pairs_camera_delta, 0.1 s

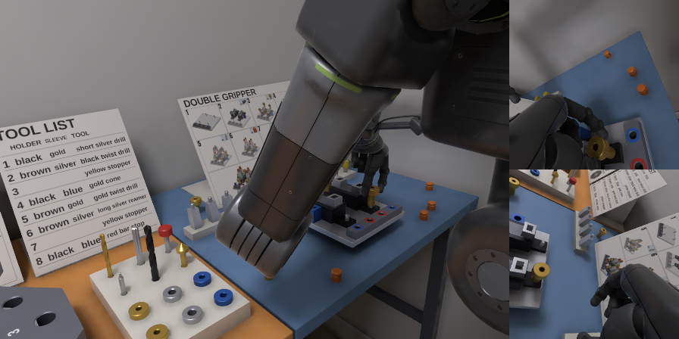R 202 -78 950, 5 93 36, -97 12 -20, 21, tips 15 22 124, 15 73 125, 6 44 74, -10 40 66, -22 39 60. L 251 40 787, 4 93 37, -51 33 -79, 4, tips 4 -33 125, 28 -61 126, 7 -44 70, -10 -42 62, -22 -41 56. Base. Camera 425, -4 -93 -36

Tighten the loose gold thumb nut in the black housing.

R: position x=+0 y=+0 z=+0 grip=-1 thumb thumb_x=+0 thumb_y=+0 thumb_z=+0 index index_x=+0 index_y=+0 index_z=+0 middle middle_x=+0 middle_y=+0 middle_z=+0 ring ring_x=+0 ring_y=+0 ring_z=+0 little little_x=+0 little_y=+0 little_z=+0 | L: position x=+0 y=+0 z=+1 rotation rx=+0.0 ry=+0.0 rz=+0.1 grip=+1 thumb thumb_x=-4 thumb_y=+0 thumb_z=+0 index index_x=+4 index_y=-2 index_z=+0 middle middle_x=+0 middle_y=+0 middle_z=+0 ring ring_x=+0 ring_y=+0 ring_z=+0 little little_x=+0 little_y=+0 little_z=+0 | base forward=+0 left=+0 turn_left=+0.0
